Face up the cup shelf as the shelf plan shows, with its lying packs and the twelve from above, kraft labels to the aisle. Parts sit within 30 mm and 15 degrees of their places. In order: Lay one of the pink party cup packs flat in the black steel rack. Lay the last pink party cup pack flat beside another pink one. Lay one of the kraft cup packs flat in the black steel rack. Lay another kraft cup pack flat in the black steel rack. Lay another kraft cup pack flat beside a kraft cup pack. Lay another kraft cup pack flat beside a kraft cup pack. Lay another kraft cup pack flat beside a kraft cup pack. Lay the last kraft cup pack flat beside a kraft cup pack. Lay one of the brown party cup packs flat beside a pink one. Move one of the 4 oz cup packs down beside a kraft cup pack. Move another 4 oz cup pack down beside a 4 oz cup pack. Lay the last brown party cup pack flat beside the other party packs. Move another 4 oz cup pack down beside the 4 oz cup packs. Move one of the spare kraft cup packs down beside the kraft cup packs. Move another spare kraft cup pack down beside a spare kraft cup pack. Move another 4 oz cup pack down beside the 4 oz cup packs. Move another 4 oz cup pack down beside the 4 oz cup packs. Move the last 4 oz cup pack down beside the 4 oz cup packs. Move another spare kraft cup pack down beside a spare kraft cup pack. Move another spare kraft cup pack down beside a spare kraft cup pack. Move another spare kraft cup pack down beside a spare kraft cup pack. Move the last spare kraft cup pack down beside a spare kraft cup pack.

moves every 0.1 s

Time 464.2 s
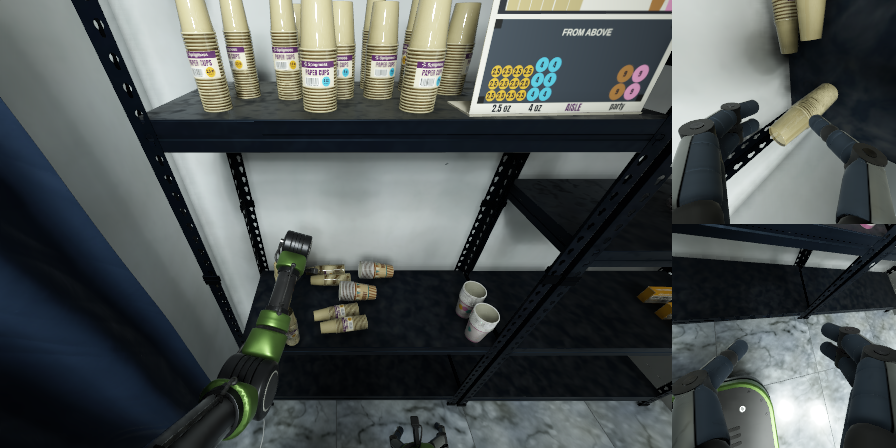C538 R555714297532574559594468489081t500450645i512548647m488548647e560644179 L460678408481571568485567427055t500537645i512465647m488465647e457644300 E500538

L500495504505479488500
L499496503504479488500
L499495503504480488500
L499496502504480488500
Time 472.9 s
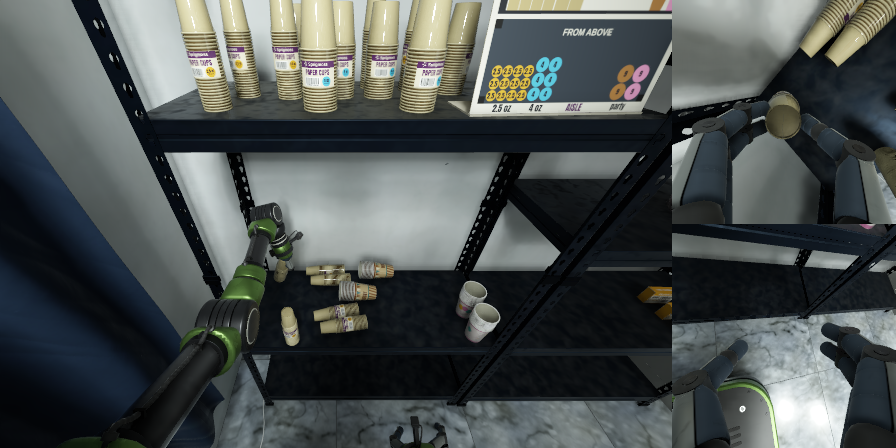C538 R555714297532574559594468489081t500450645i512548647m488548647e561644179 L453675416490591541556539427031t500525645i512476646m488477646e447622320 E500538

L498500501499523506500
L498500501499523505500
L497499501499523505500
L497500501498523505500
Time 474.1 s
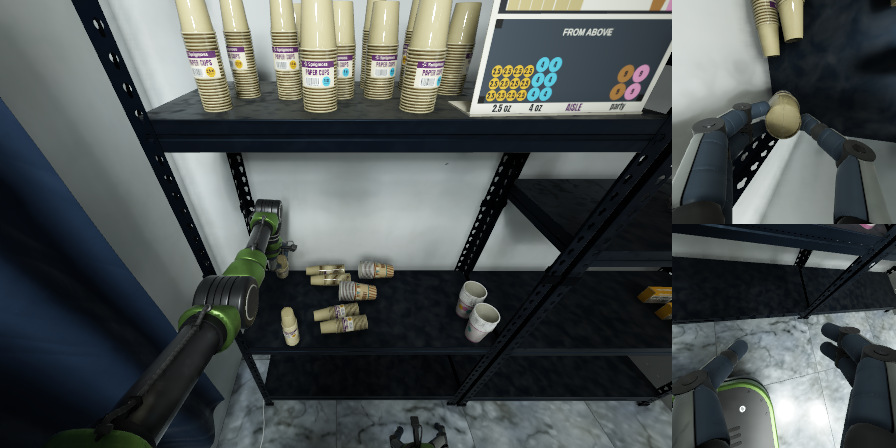C538 R555714297532574559594468489081t500450645i512548647m488548647e561644179 L449676416508593535478536409031t500525645i512476646m488477646e447611326 E500538

L494498493496523504500
L494497492496523504500
L493497491495523504500
L493497491495523504500
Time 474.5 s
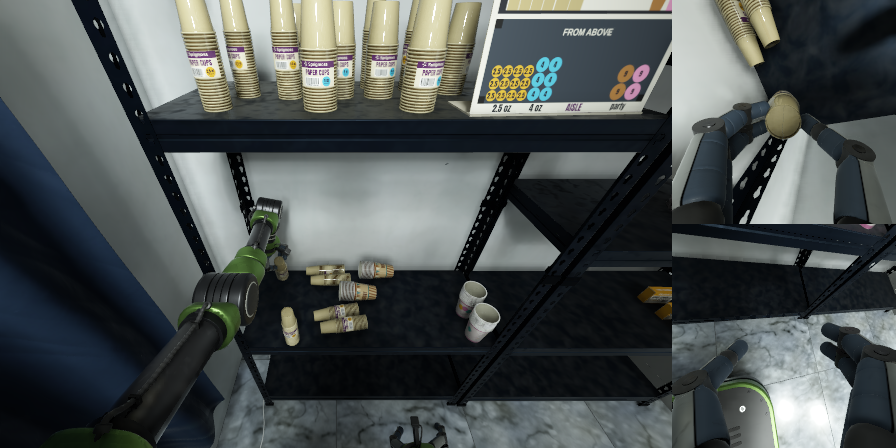C538 R555714297532574559594468489081t500450645i512548647m488548647e561644179 L448675414512595529456531416031t500525645i512476646m488477646e447610327 E500538

L493497490494523504500
L493497490494522503500
L493497490495520503500
L493497491496516503500
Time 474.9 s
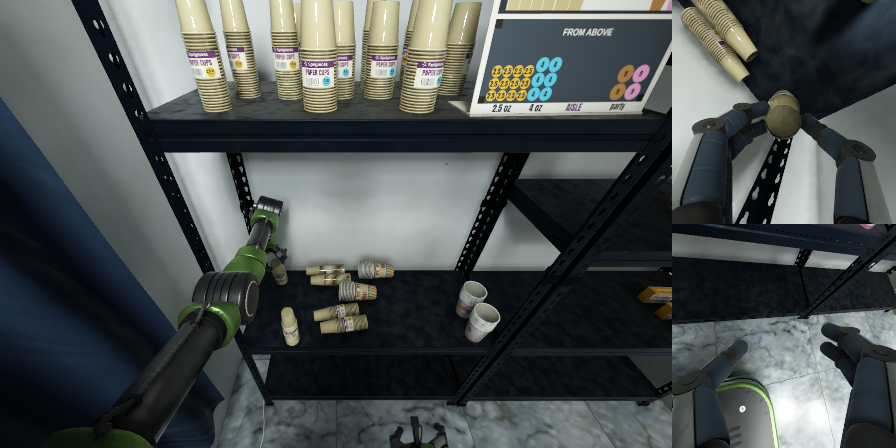C538 R555714297532574559594468489081t500450645i512548647m488548647e561644179 L445675411514597518432523431031t500525645i512477646m488477646e447610327 E500538

L495498493497512502500
L497498496498507501500
L499499497
hold
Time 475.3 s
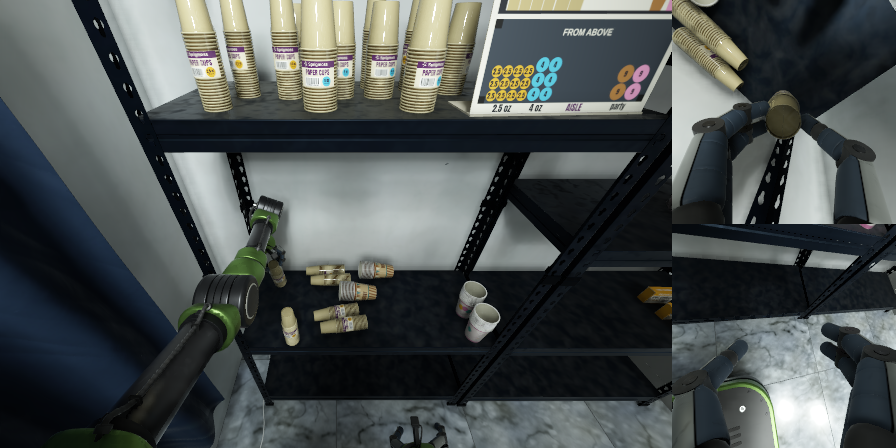C538 R555714297532574559594468489081t500450645i512548647m488548647e561644179 L444675409514598513424520438031t500525645i512477646m488477646e447611326 E500538

hold
hold
L498498496498505501500
L495498493496510501500
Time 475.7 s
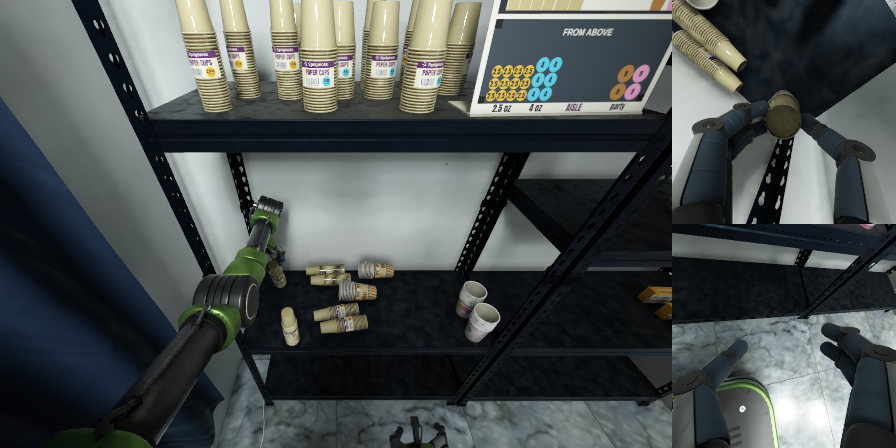C538 R555714297532574559594468489081t500450645i512548647m488548647e561644179 L443674408514598512422519440031t500525645i512477646m488477646e447611326 E500538

L492497489493516502500
L490497486492519503500
L489497485491521503500
L488497485490522503500
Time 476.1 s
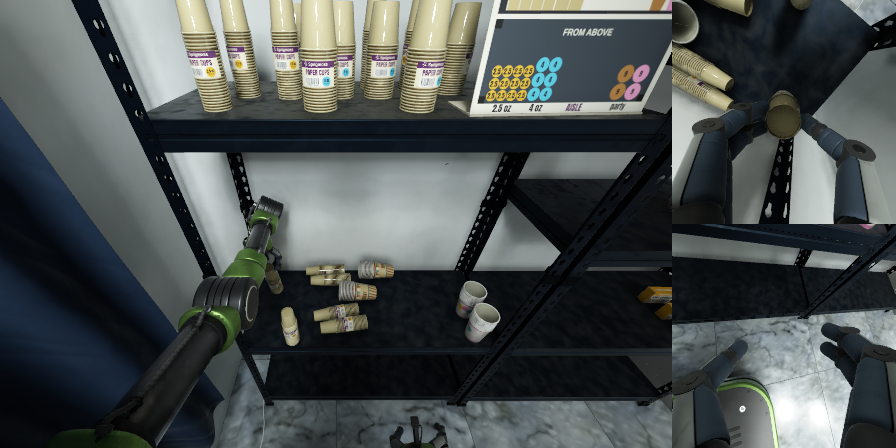C538 R555714297532574559594468489081t500450645i512548647m488548647e561644179 L441674405513599501412512454031t500525645i512477646m488477646e447612326 E500538

L488497485490523503500
L488498486490522504500
L488500486491522504500
L489500487491521503500
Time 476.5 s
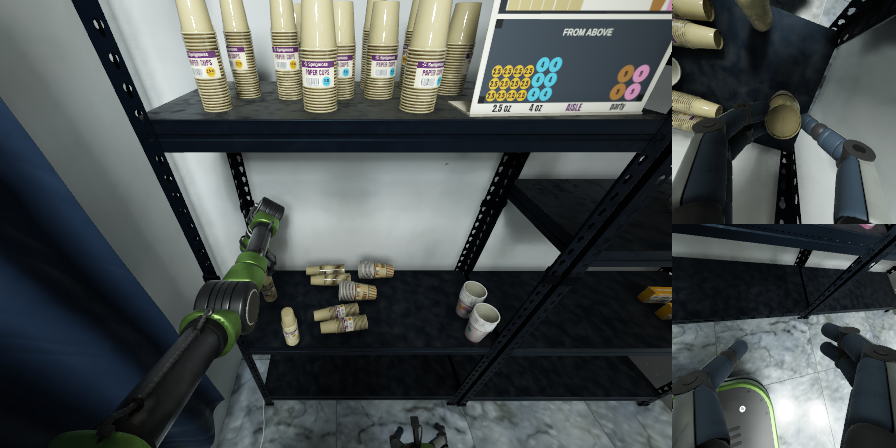C538 R555714297532574559594468489081t500450645i512548647m488548647e561644179 L436674399507599485402504481031t500525645i512477646m488477646e447614325 E500538

L490500488492518503500
L492500491493514502500
L495499494496509502500
L498499496498505501500
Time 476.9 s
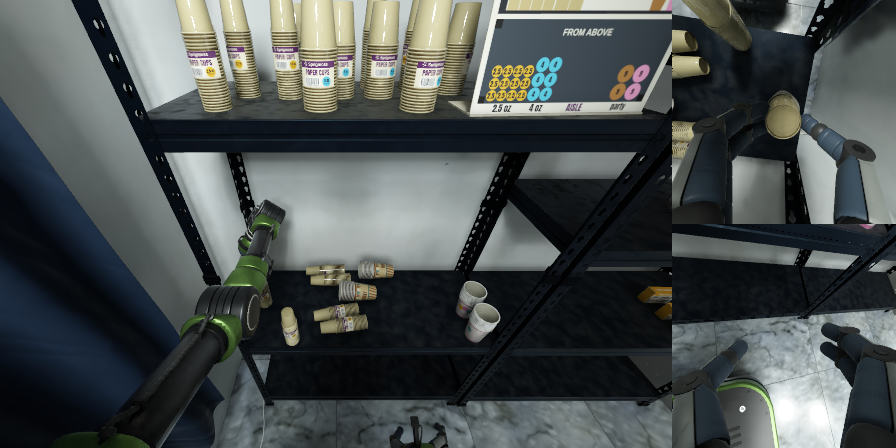C538 R555714297532574559594468489081t500450645i512548647m488548647e561644179 L433674397502597477400501496031t500525645i512477646m488477646e447617323 E500538

L499499498
hold
hold
L500505499
L500510498
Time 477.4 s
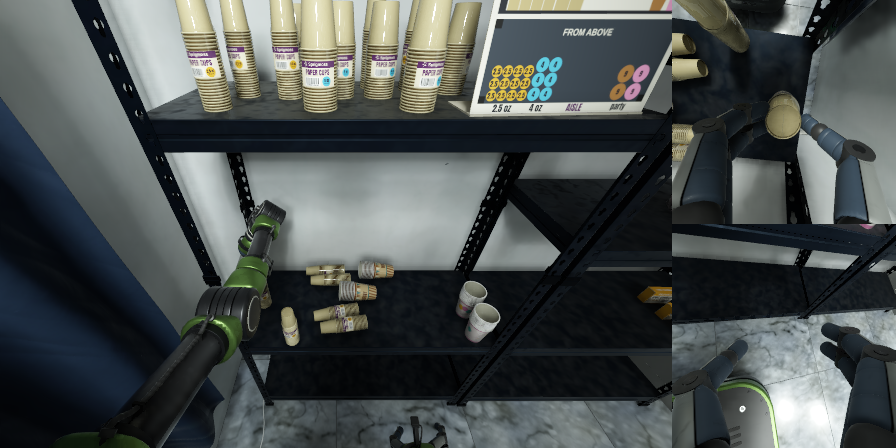C538 R555714297532574559594468489081t500450645i512548647m488548647e561644179 L433674396501597477400500497031t500525645i512477646m488477646e448617323 E500538

L501514498
L501514498
L501512498
L500510499500500500500
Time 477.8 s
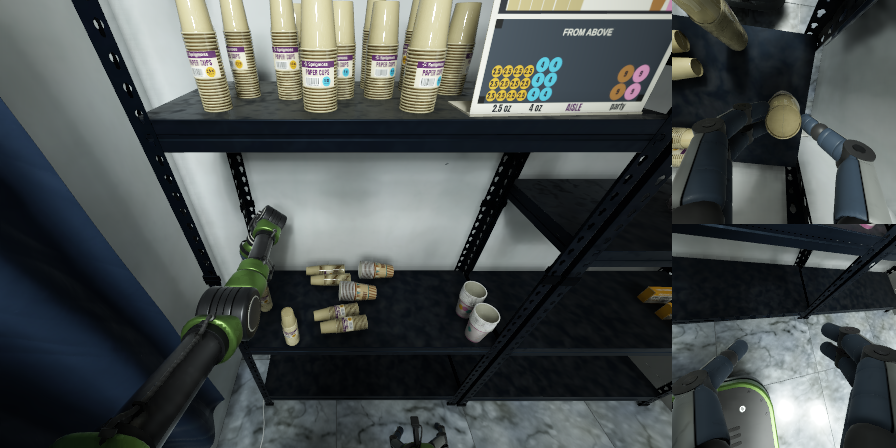C538 R555714297532574559594468489081t500450645i512548647m488548647e561644179 L433679396501597477400500497031t500525645i512477646m488477646e448617323 E500538

L500508499
L500506499t500490497i500509497m500509497
L500504499t500496499i500503499m500503499
Lt500501500i500499500m500499500
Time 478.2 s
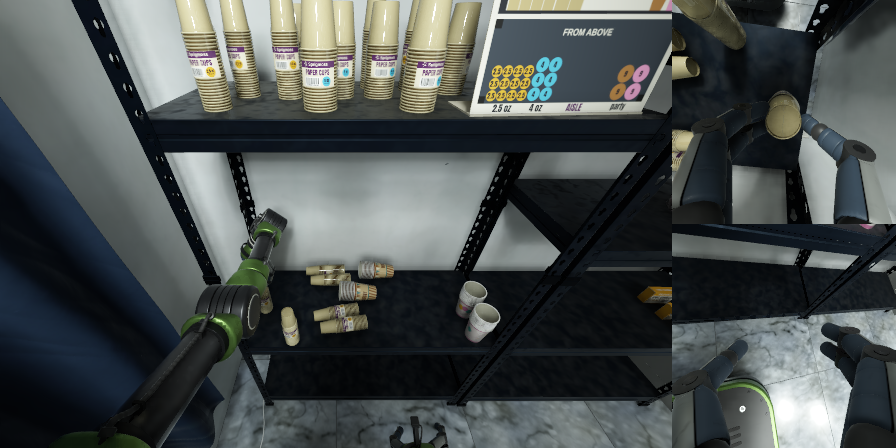C538 R555714297532574559594468489081t500450645i512548647m488548647e561644179 L433682396501597477400500497031t500525645i512476646m488477646e448616324 E500538

Lt500502500i500498500m500498500
Lt500503500i500497500m500497500
Lt500504500i500496500m500496500
hold
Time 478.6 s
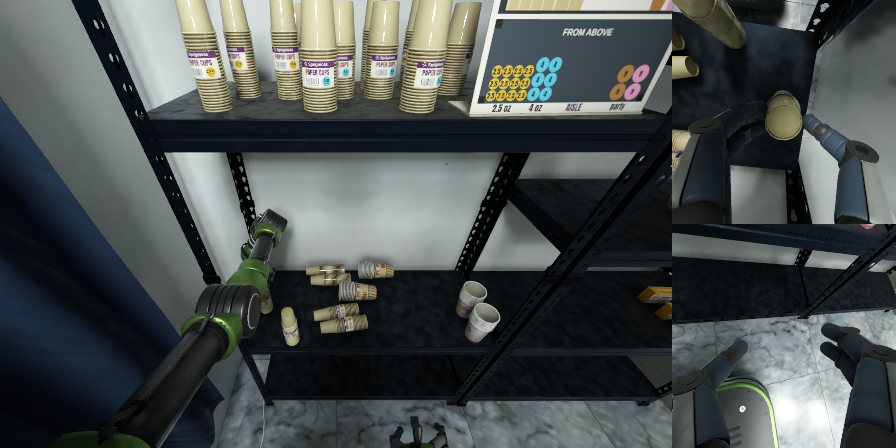C538 R555714297532574559594468489081t500450645i512548647m488548647e561644179 L433682396501597477400500497038t500529645i512473646m488474646e448616324 E500538

Lm500497500
Li500498500
hold
Lm500499500
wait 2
L500489499
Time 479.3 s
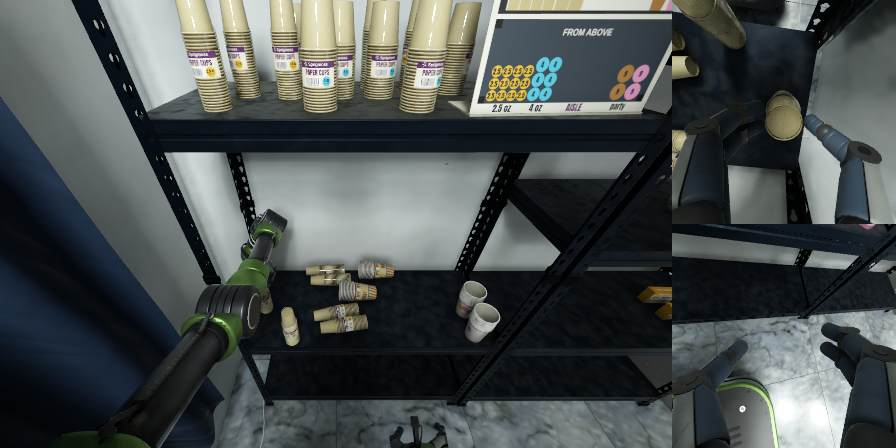C538 R555714297532574559594468489081t500450645i512548647m488548647e561644179 L433682396501597477400500497043t500531645i512470646m488470646e448616324 E500538

L500479499
L501468500500501500500
L503465501501504501500t500503500i500498500m500497500
L510470506504509502500
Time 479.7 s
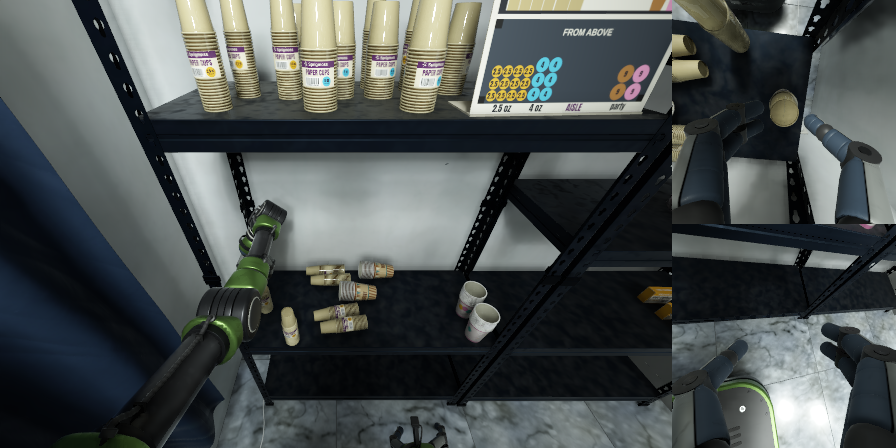C538 R555714297532574559594468489081t500450645i512548647m488548647e561644179 L434674396500597477400500499044t500531645i512470646m488470646e448617323 E500538

L516481510506515503500i500498500
L520493514508519504500
L522502514508521504500
L523508514508521504500
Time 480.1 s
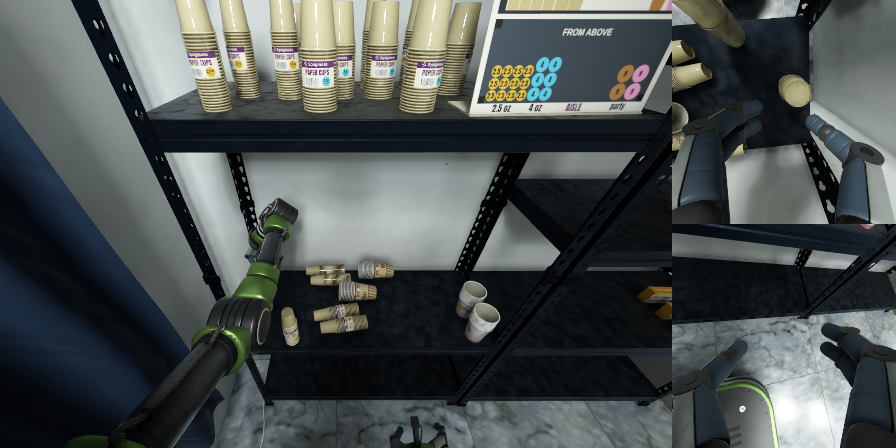C538 R555714297532574559594468489081t500450645i512548647m488548647e561644179 L440670402492599487402495521048t500533645i512468646m488468646e452622320 E500538

L523511513508521504500
L523514512509521504500
L523516511509521505500
L523518510509521505500
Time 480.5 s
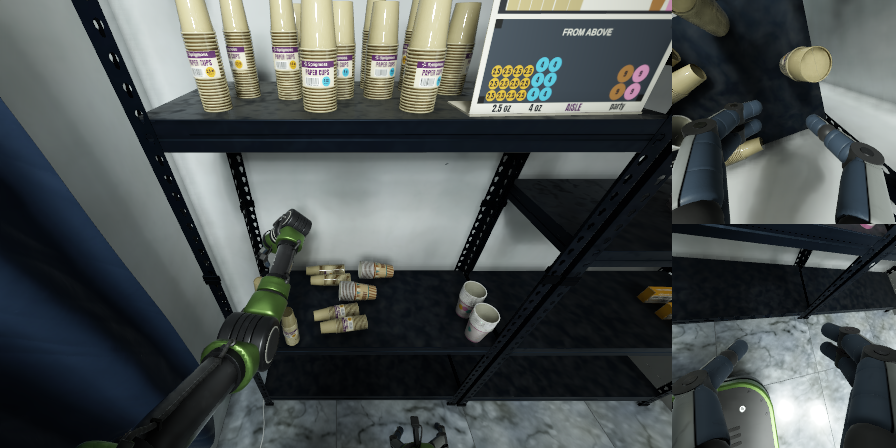C538 R555714297532574559594468489081t500450645i512548647m488548647e560644179 L448675406485599499411487543048t500533645i512468646m488468646e457629315 E500538

L523518509509521504500
L523519508509521504500
L523519508509521504500
L522519507509521504500
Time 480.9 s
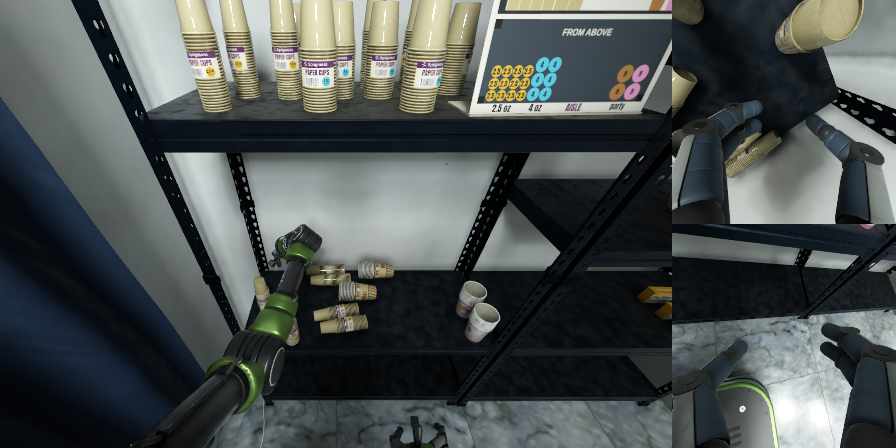C538 R555714297532574559594468489081t500450645i512548647m488548647e560644179 L456681410482597513425477562048t500533645i512468646m488468646e460636308 E500538

L522519507509521504500
L522519506509521504500
L522519506509521504500
L523519505509521504500
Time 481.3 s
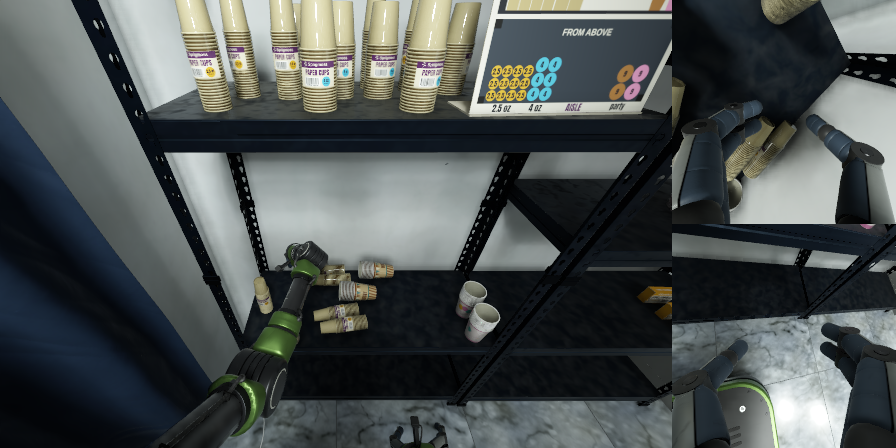C538 R555714297532574559594468489081t500450645i512548647m488548647e560644179 L463688413482594527443467575048t500533645i512468646m488468646e461642301 E500538

L522518504509521504500
L522518504509521504500
L521518503509521504500
L521517503509521503500
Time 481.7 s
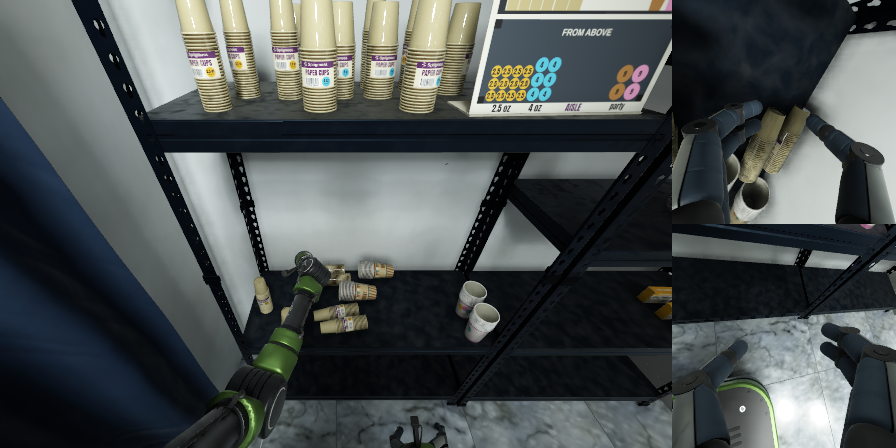C538 R555714297532574559594468489081t500450645i512548647m488548647e560644179 L471694414485590541465457583048t500533645i512468646m488468646e461647295 E500538

L521516502509521503500
L520516501509521503500
L519514501508520503500
L515512500507517503500
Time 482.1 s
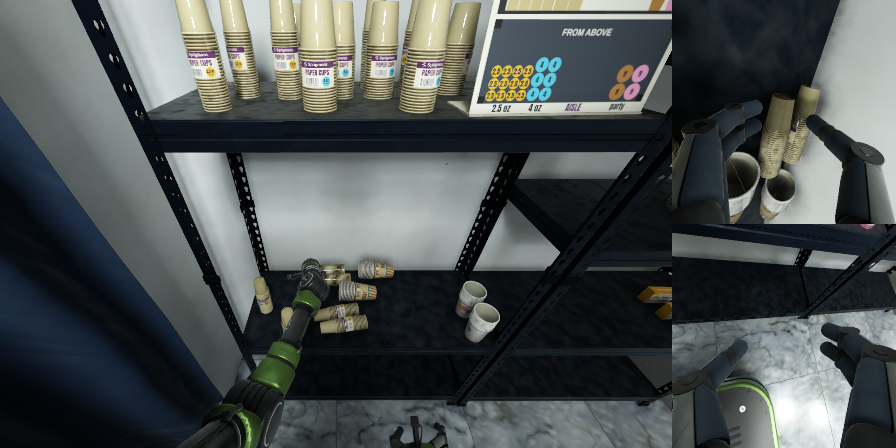C538 R555714297532574559594468489081t500450645i512548647m488548647e560644179 L478700416493585552487448584048t500533645i512468646m488468646e460651290 E500538

L512509500506513502500
L507507499504509501500
L504503500
hold
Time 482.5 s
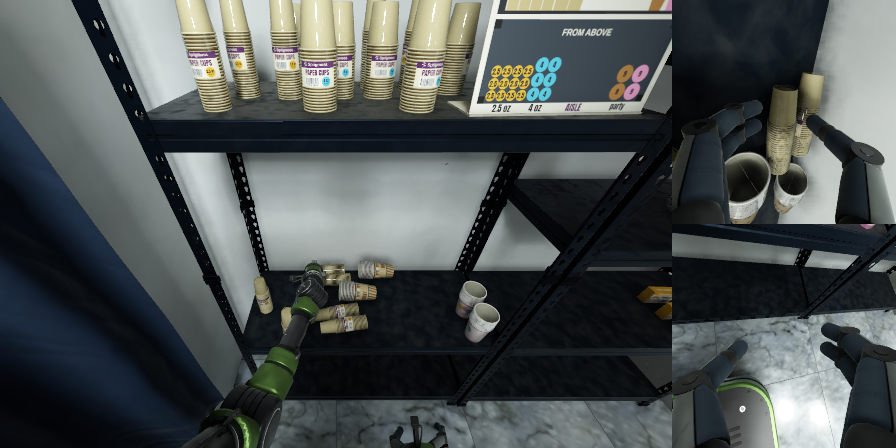C538 R555714297532574559594468489081t500450645i512548647m488548647e560644179 L480702416497583556496444583048t500533645i512468646m488468646e459652288 E500538

hold
hold
L501506504
L501513509
L500519513
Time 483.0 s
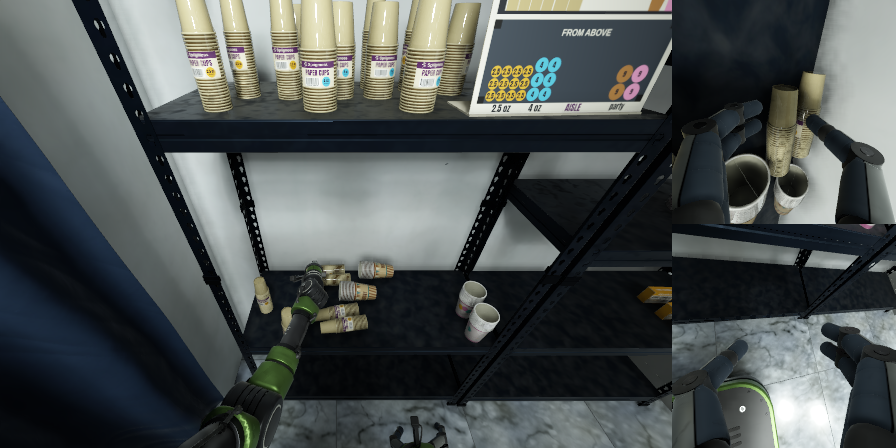C538 R555714297532574559594468489081t500450645i512548647m488548647e560644180 L481704417497583556496444583048t500533645i512468646m488468646e459651290 E500538

L500520514
L500519513
L500516511
L499513508
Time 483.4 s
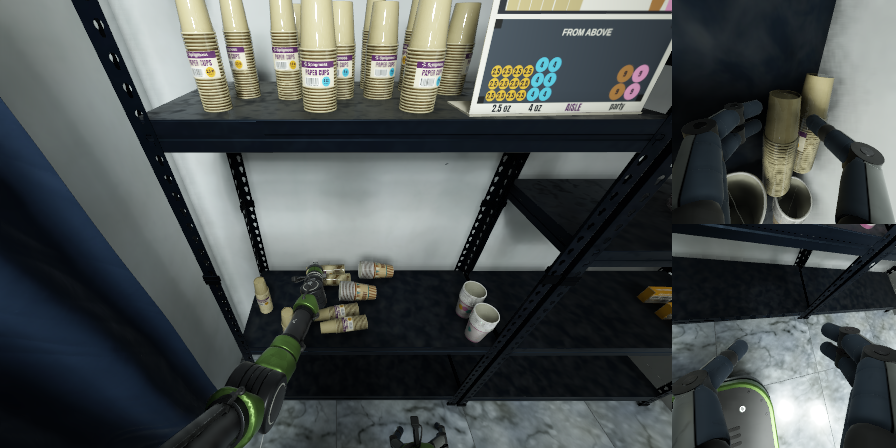C538 R555714297532574559594468489081t500450645i512548647m488548647e560644179 L481710421497583556496444583048t500533645i512468646m488468646e461646297 E500538

L500510506
hold
hold
L499500500
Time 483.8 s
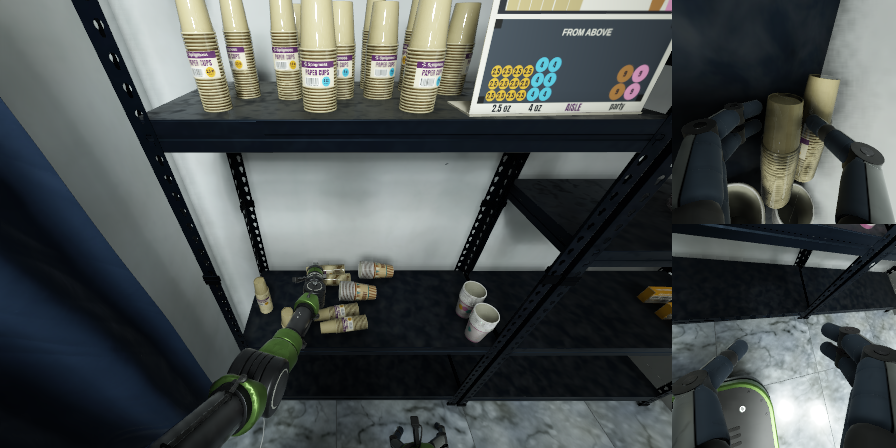C538 R555714297532574559594468489081t500450645i512548647m488548647e560644179 L481713423497583556496444583048t500533645i512468646m488468646e462642301 E500538

Lt500496500i500504500m500504500
Lm500505500
Lt500496500i500504500
Lt500496500i500504500m500505500
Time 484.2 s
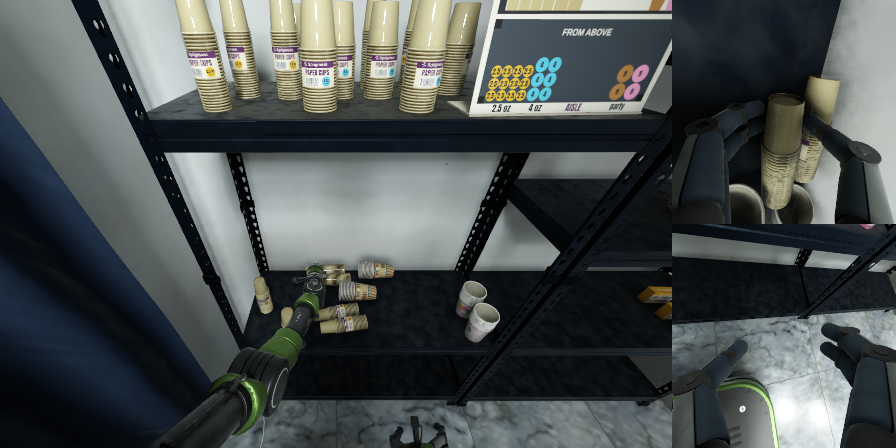C538 R555714297532574559594468489081t500450645i512548647m488548647e560644179 L481713424498583556496444583042t500530645i512471646m488471646e462642302 E500538

Lt500496500i500504500m500505500
Lt500501500i500504500m500499500
Li500504500m500499500
L500499499t500496499i500502499m500503499
Lt500489497i500505498m500508498
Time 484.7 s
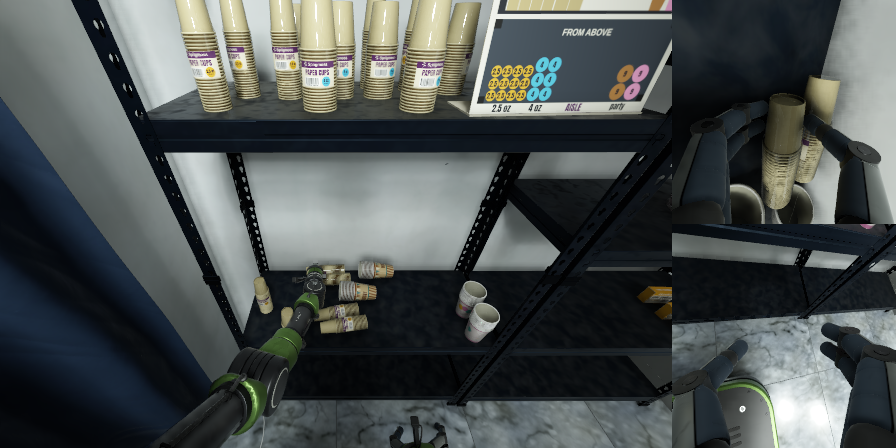C538 R555714297532574559594468489081t500450645i512548647m488548647e560644179 L481713424497583556496444583040t500530645i512475646m488472647e462642302 E500538

Lt500483495i500509497m500512497
Li500510497m500512497
Li500511497m500513497
Lt500487497
hold
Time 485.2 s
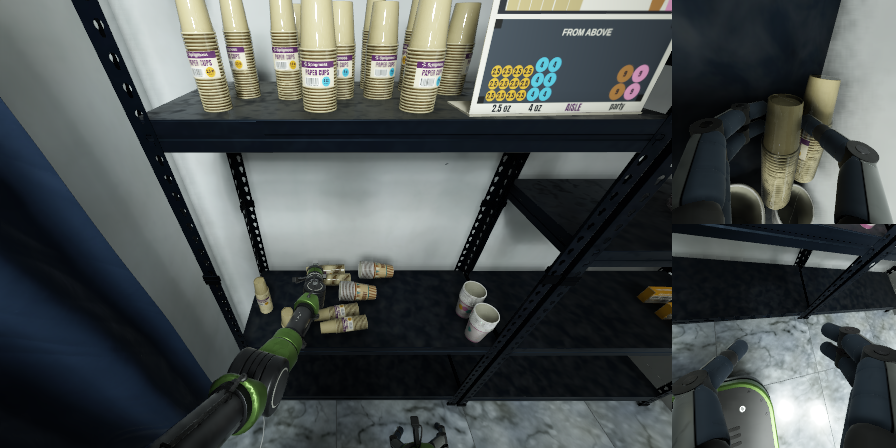C538 R555714297532574559594468489081t500450645i512548647m488548647e560644179 L481713424497583556496444583035t500526644i512475646m488473646e462642302 E500538

hold
L500493499
L500486499
L500480499
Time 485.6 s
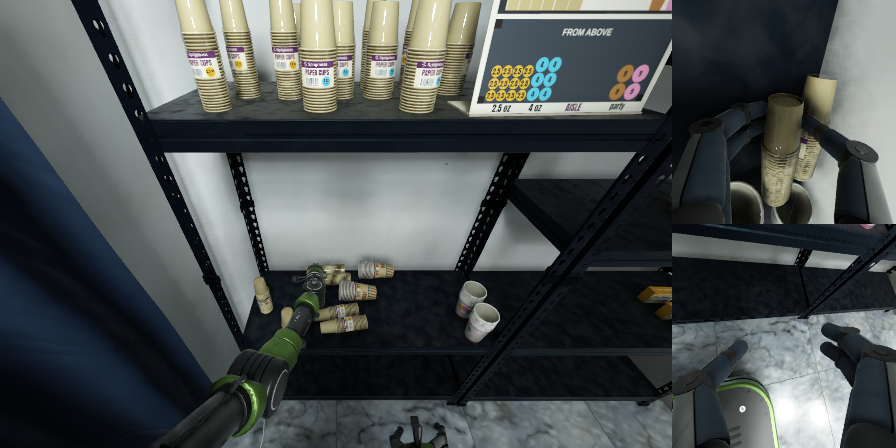C538 R555714297532574559594468489081t500450645i512548647m488548647e560644179 L481712424497583556496444583035t500526644i512475646m488473646e462643301 E500538

L500477499
L500476499
L500478499
L500483500
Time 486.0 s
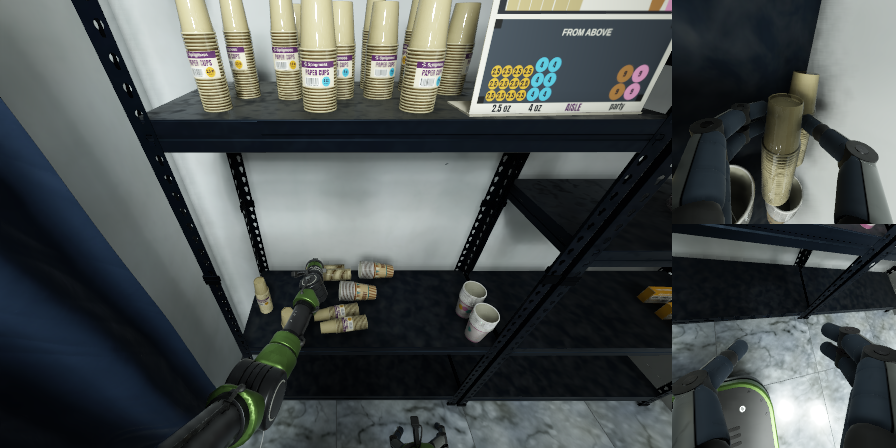C538 R555714297532574559594468489081t500450645i512548647m488548647e560644179 L481705424497583556496444583035t500526645i512475646m488473646e461646297 E500538

L499489499
L499495499
hold
hold
hold
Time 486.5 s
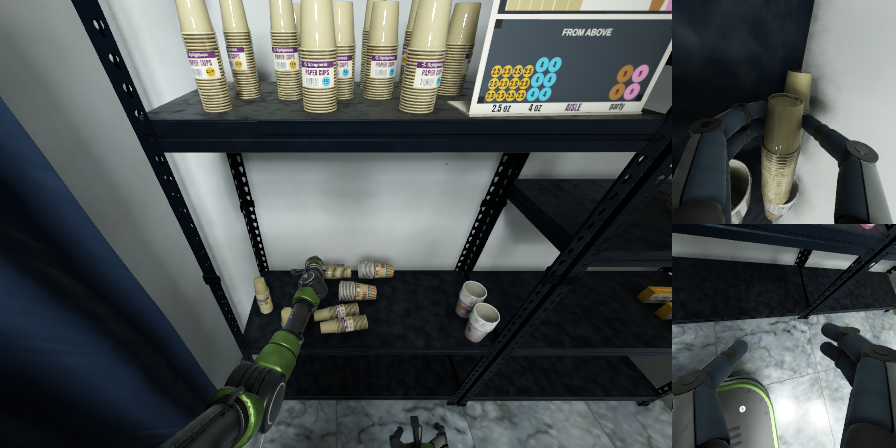C538 R555714297532574559594468489081t500450645i512548647m488548647e560644179 L481702424497583556496444583035t500526645i512475646m488473646e460646297 E500538

L501485502501499505500
L501472503502498511500
L500462503503497517500
L498461501502497520500
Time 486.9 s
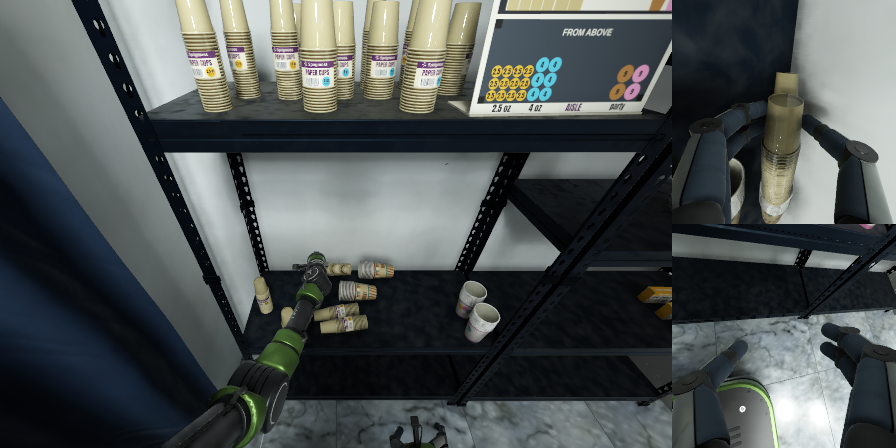C538 R555714297532574559594468489081t500450645i512548647m488548647e560644179 L481697424491582557499443582035t500526645i512475646m488473646e462646297 E500538

L495464499501497522500
L493468497500497523500
L491473495500497524500
L490476494499497524500
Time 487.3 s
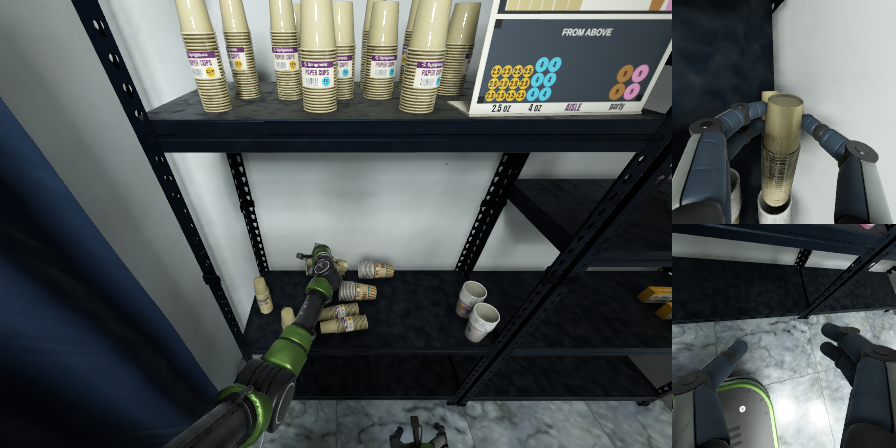C538 R555714297532574559594468489081t500450645i512548647m488548647e560644179 L478684424465575557513444582035t500526645i512475646m488473646e466645297 E500538

L489480492498497524500
L489483490498498524500
L490488487498498524500
L491492485497498524500
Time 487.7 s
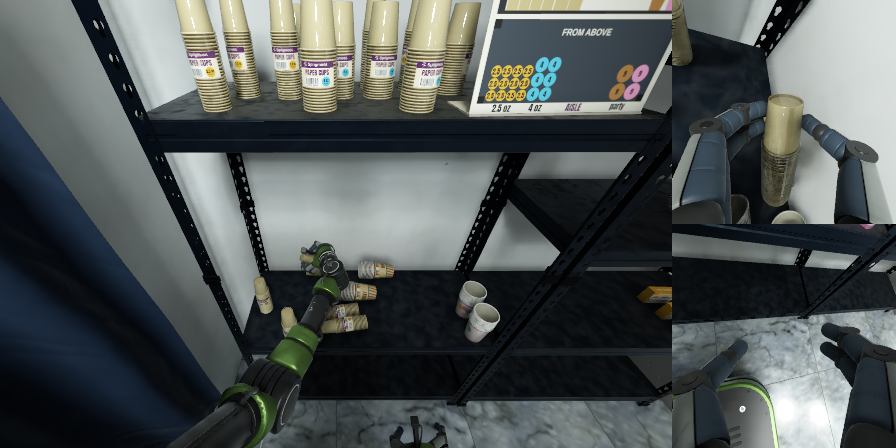C538 R555714297532574559594468489081t500450645i512548647m488548647e560644179 L474678421444563554526451583035t500526645i512475646m488473646e468644296 E500538

L491495484497498524500
L491497483496499524500
L491499482496499523500
L491500481496498523500
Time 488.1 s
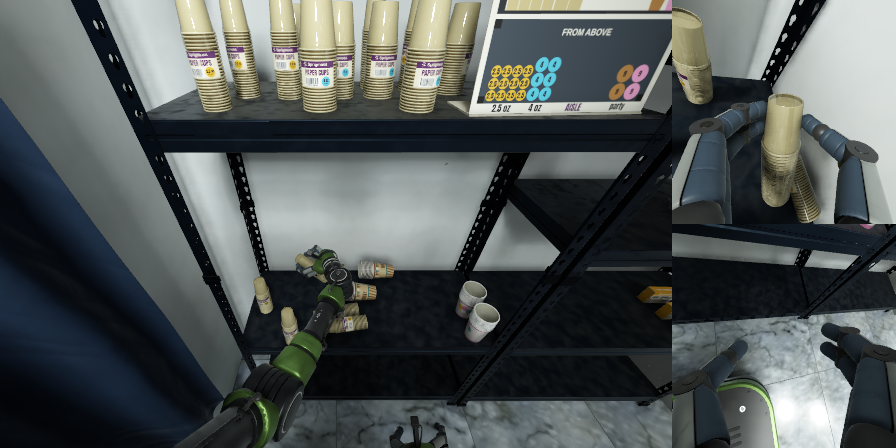C538 R555714297532574559594468489081t500450645i512548647m488548647e560644179 L470677416428547551536463586035t500526645i512475646m488473646e469646294 E500538

L491501480496498523500
L492501479496498524500
L491502479496499524500
L491502479496498524500
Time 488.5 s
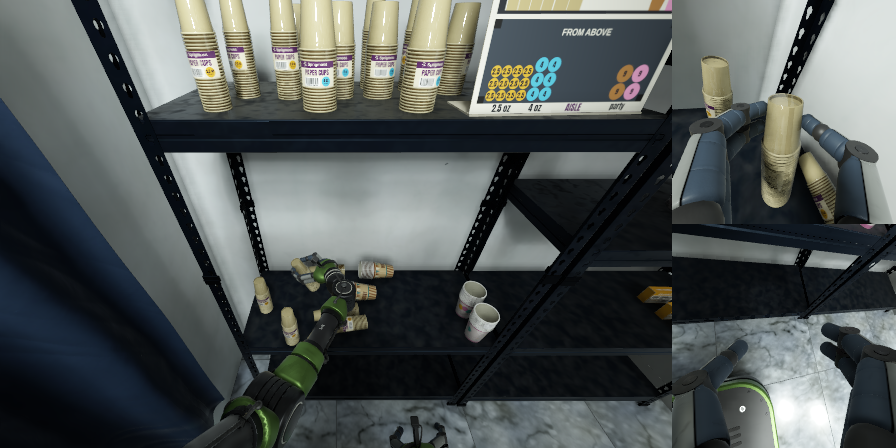C538 R555714297532574559594468489081t500450645i512548647m488548647e560644179 L467677409417528548543479588035t500526645i512475646m488473646e469648291 E500538

L490502479496498523500
L491502480496498522500
L492502482497499518500
L494502485497499515500
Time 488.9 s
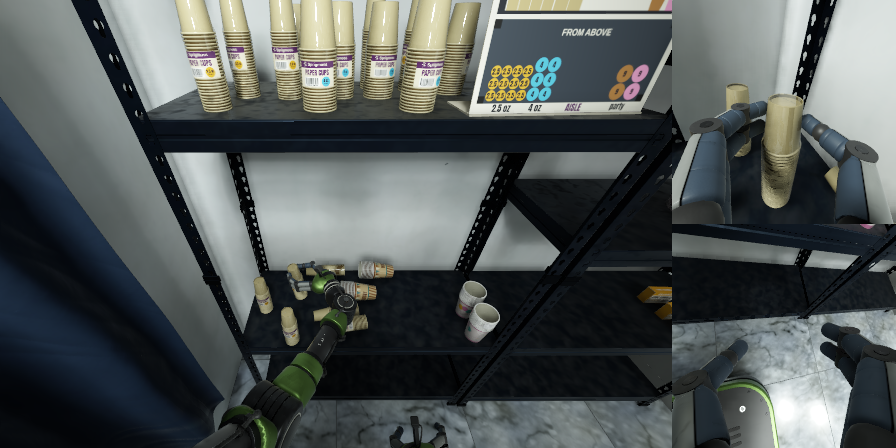C538 R555714297532574559594468489081t500450645i512548647m488548647e560644179 L464678402411508545545494589035t500526645i512475646m488473646e469650287 E500538

L496501490498499510500
hold
hold
hold
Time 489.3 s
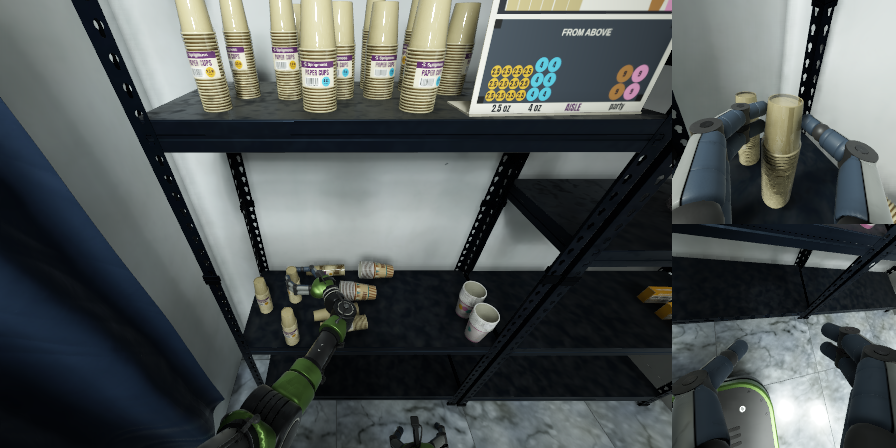C538 R555714297532574559594468489081t500450645i512548647m488548647e560644179 L463678400410501544544500590035t500526645i512475646m488473646e468651286 E500538

hold
L498505499
L497510498500500499500
L497514498
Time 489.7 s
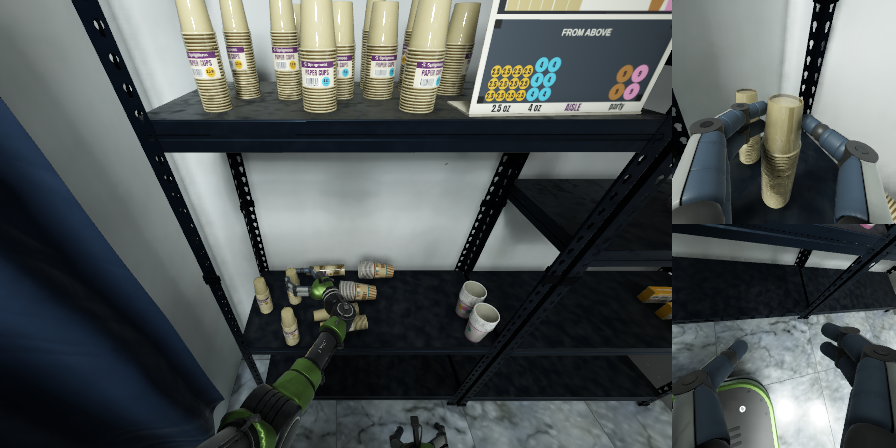C538 R555714297532574559594468489081t500450645i512548647m488548647e560644179 L463680400410501544544499590035t500526645i512475646m488473646e468651287 E500538

L498513499
L499512499
L499510500
L500509500499500500500
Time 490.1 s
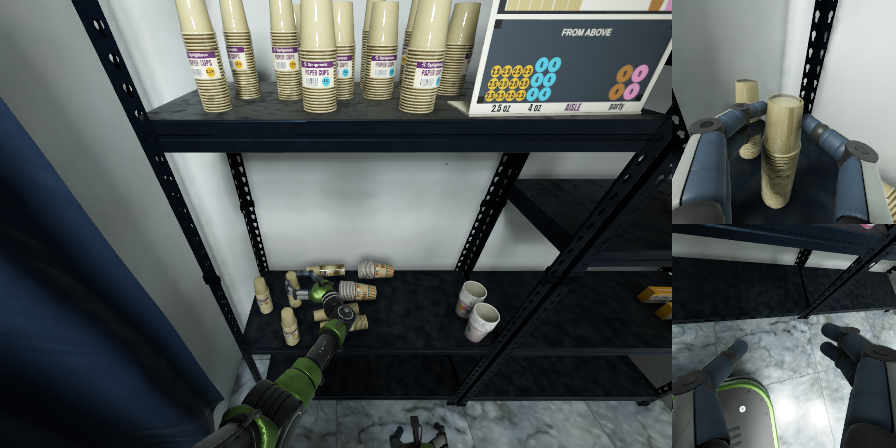C538 R555714297532574559594468489081t500450645i512548647m488548647e560644179 L462684400410501544544499590035t500526645i512475646m488473646e469650288 E500538

L500507500t500491498i500508499m500510498
L500504499t500497499i500503499m500503499
Lt500501500i500499500m500499500
Lt500502500i500498500m500498500
Lt500503500i500497500m500497500
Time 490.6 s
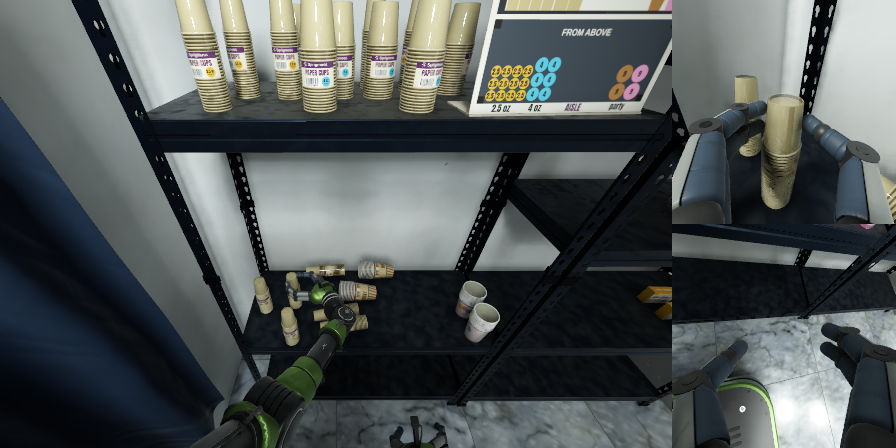C538 R555714297532574559594468489081t500450645i512548647m488548647e560644179 L463686400410501544544500590039t500529645i512473646m488472646e470649289 E500538

Lt500504500i500496500m500496500
hold
Li500496500
Lt500502500
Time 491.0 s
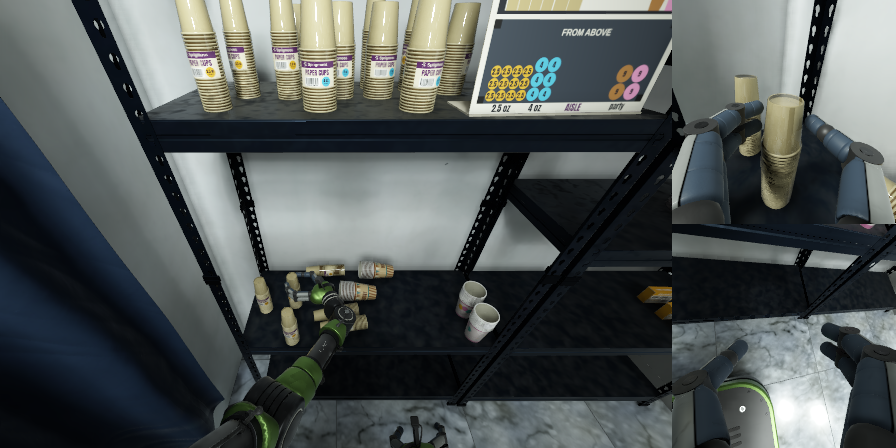C538 R555714297532574559594468489081t500450645i512548647m488548647e560644179 L463686400410501544544500590047t500532645i512469646m488468646e470649289 E500538

Lm500499500
Lt500501501
Lt500501501i500499500
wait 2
L505492496
L512486493
L520480488500500498500
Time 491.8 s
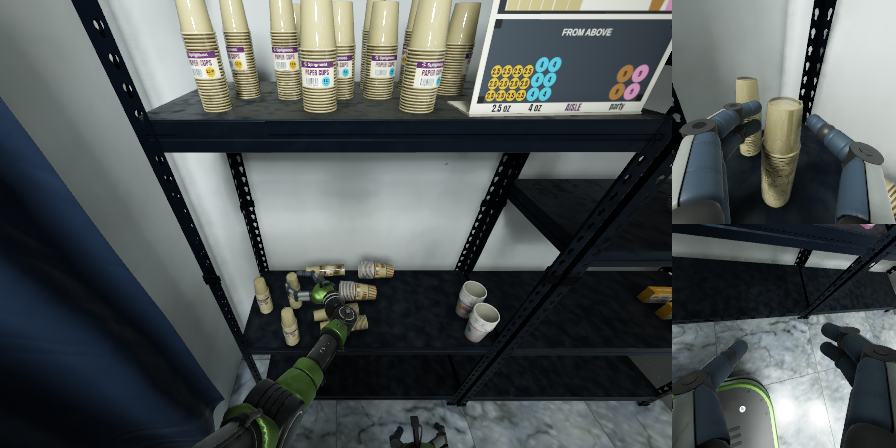C538 R555714297532574559594468489081t500450645i512548647m488548647e560644179 L464684399410502544544500590050t500534646i512468646m488467646e470650288 E500538

L526480483500498496500
L529489476499494491500
L529501470498491487500
L525511466496488483500
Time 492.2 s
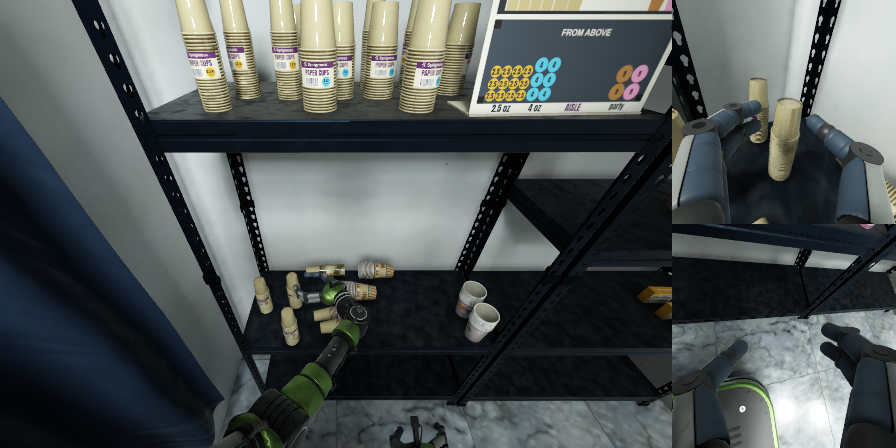C538 R555714297532574559594468489081t500450645i512548647m488548647e560644180 L473680392409510540540498592050t500534646i512468646m488467646e473651284 E500538

L521515465495487482500
L517516465493487481500
L513516464492487481500
L510516464492487481500
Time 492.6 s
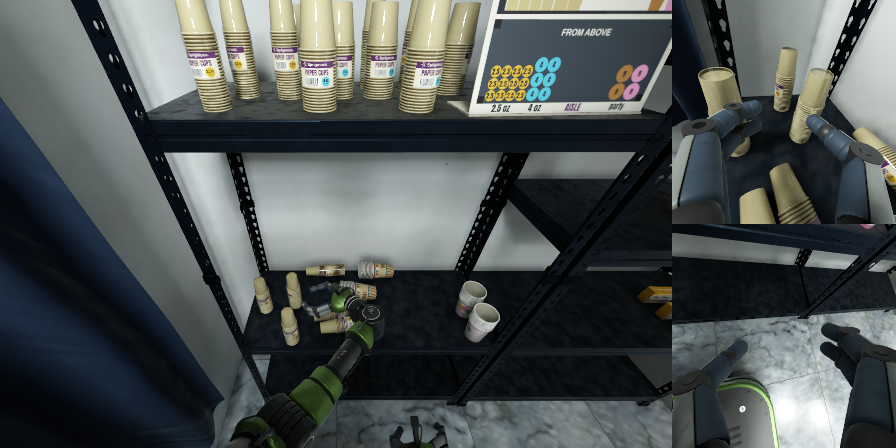C538 R555714297532574559594468489081t500450645i512548647m488548647e560644180 L479685382408529527527497596050t500534646i512468646m488467646e476651282 E500538

L507517464491487482500
L504516465491487482500
L501516465491487482500
L497515464491487481500
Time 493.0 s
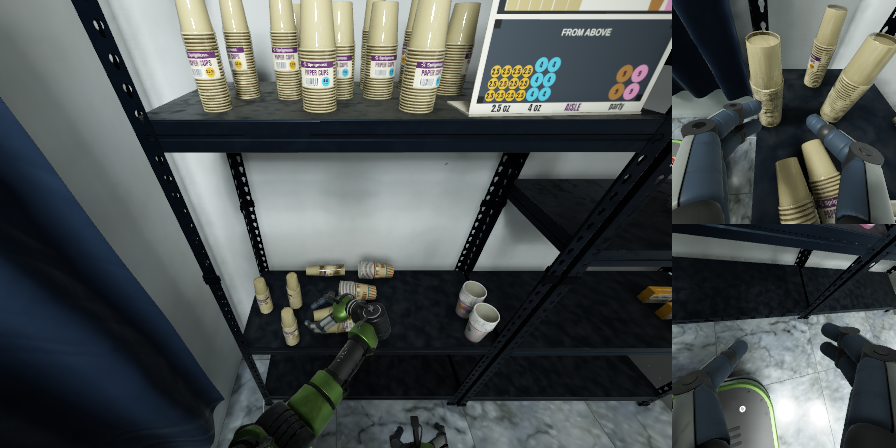C538 R555714297532574559594468489081t500450645i512548647m488548647e560644180 L482693368415552507511503599050t500534646i512468646m488467646e474653279 E500538

L495516464491488481500
L492515464491488481500
R498499501t500505500i500496500m500496500 L489516463491488482500
R493494512500500502500t500512500i500488500m500488500 L483516462491488481500
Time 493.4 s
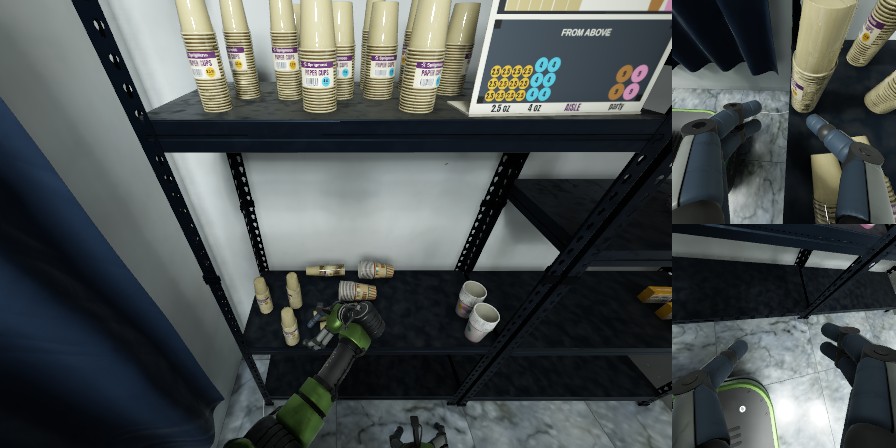C538 R555714297532574559594468489079t500451645i512548647m488548647e560644180 L480699355429569490498513599050t500534646i512468646m488467646e469657274 E500538

R486489525500501505500 L478517462492488481500
R478483538500502508500t500504500i500497500m500497500 L471517461493489481500
R472480546500502510500t500502500i500498500m500498500 L466518460494490482500
R467478551500502510500t500504500i500497500m500497500 L466516461496492484500
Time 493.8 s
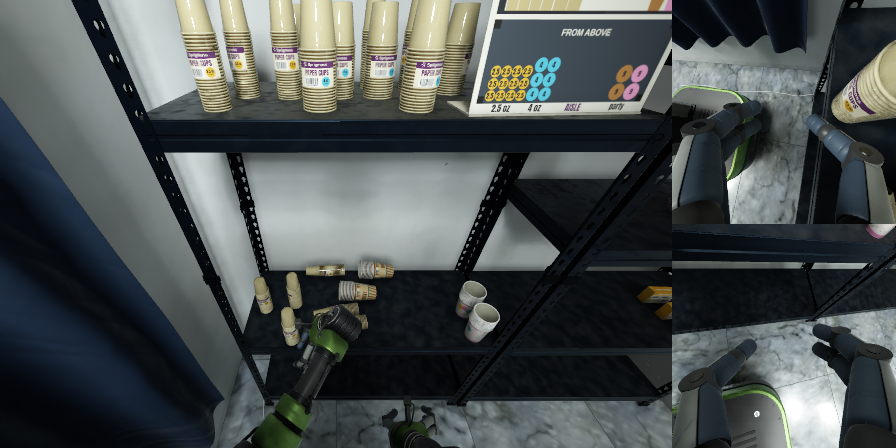C538 R550710306528576559596474488061t500460645i512539647m488539647e563651189 L473704344445580477491522597050t500534646i512468646m488467646e459662265 E500538

R465476553500502510500t500510499i500492499m500492499 L468514464499493487500
R464476553500503510500t500502500i500498500m500498500 L473511468500495490500
R464475553500503510500 L477510471501496492500
R464475552500503509500i500502500m500502500 L481509472502497493500
